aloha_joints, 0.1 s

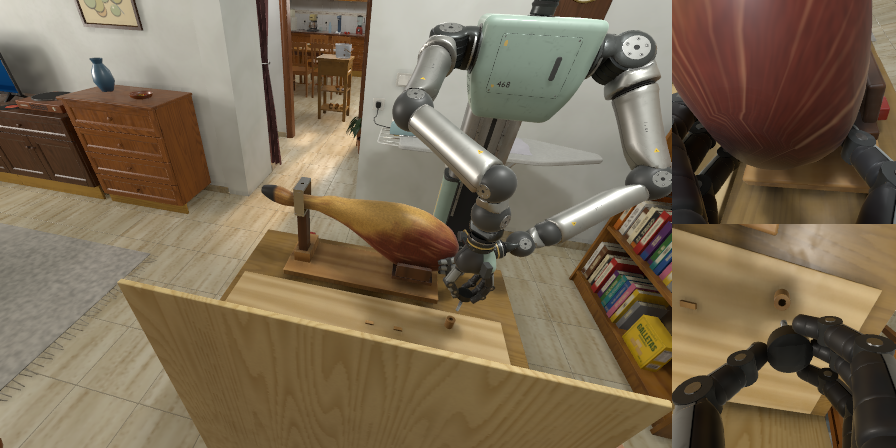R joints 71 16 -90 63 -74 -14 24, 601 -93 157, 4 3 -100, -36 93 1, 31, tips 0 -21 144, 23 16 145, 0 28 147, -23 17 145. L joints 38 25 -97 81 7 11 110, 442 -137 113, 24 -92 -31, -93 -13 -33, 84, tips 0 52 144, 23 -61 147, 0 -49 147, -23 -28 146. Torso joints 910. Base. Camera 1204 -298 746, -79 -18 -59, -25 97 4
[0.660, 0.441, -1.686, 1.421, 0.118, 0.184, 1.928, 0.66, 0.000, 0.052, 0.144, 0.023, -0.061, 0.147, 0.000, -0.049, 0.147, -0.023, -0.028, 0.146, 1.244, 0.277, -1.563, 1.099, -1.298, -0.250, 0.416, 0.25, 0.000, -0.021, 0.144, 0.023, 0.016, 0.145, 0.000, 0.028, 0.147, -0.023, 0.017, 0.145, 0.910, 0.000, 0.000, 0.000]

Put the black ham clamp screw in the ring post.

[0.659, 0.443, -1.685, 1.426, 0.121, 0.181, 1.928, 0.54, 0.000, 0.041, 0.144, 0.023, -0.056, 0.148, 0.000, -0.044, 0.147, -0.023, -0.027, 0.146, 1.319, 0.384, -1.540, 1.283, -1.294, -0.202, 0.189, 0.13, 0.000, -0.016, 0.143, 0.023, 0.017, 0.145, 0.000, 0.018, 0.144, -0.023, 0.018, 0.146, 0.910, 0.000, 0.000, 0.000]
